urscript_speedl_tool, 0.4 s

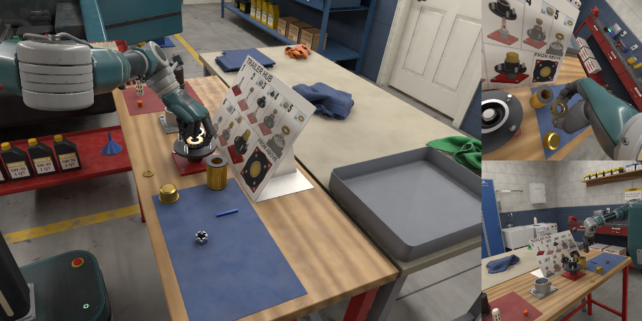R -103 475 780, 0 100 1, 93 0 -36, 35, tips 15 22 124, 24 71 125, 7 72 125, -10 43 56, -22 42 51. Base. Camera 633, 2 57 82, 100 -4 0

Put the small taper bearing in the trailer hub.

speedl(in_tool([0.193, -0.104, -0.007, 0.00, -0.01, -0.48]), a=5)
rq_move(202)
set_thumb([0.000, 0.000, 0.000])
set_index([0.000, 0.000, 0.000])
set_middle([0.000, 0.000, 0.000])
set_ring([0.000, 0.000, 0.000])
set_little([0.000, 0.000, 0.000])
set_base([0.000, 0.000, 0.000])
